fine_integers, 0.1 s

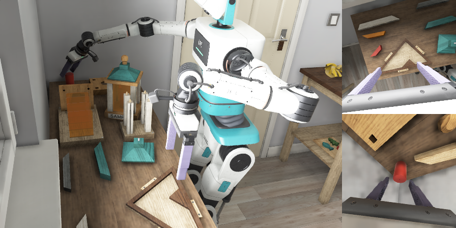R 717 -511 82, 47 -33 -82, 58 81 0, 72. L 344 499 235, 6 0 -100, 2 -100 0, 128. Base. Camera 553 1229 816, -21 -84 -49, -98 20 8
71657,-51079,8233,7765,24295,-2461,7234,34429,49916,23469,31393,380,930,12800,0,0,0

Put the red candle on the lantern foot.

71747,-50975,6092,7789,24312,-2370,7234,34436,49914,23474,31395,380,929,12800,-1,1,3
